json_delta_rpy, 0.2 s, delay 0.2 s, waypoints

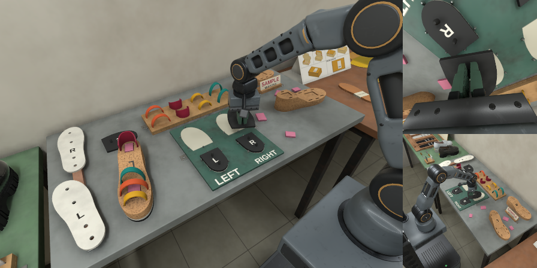R 516 7 85, 0 -1 -100, 56 83 -1, 7. Base. Camera 91 467 555, 63 -42 -66, -59 -81 -5

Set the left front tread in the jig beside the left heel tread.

{"arm": {"position": {"x": 58.0, "y": 131.1, "z": -26.7}, "rotation": {"roll": 0.2, "pitch": -0.5, "yaw": 23.6}, "grip": 0.00}}
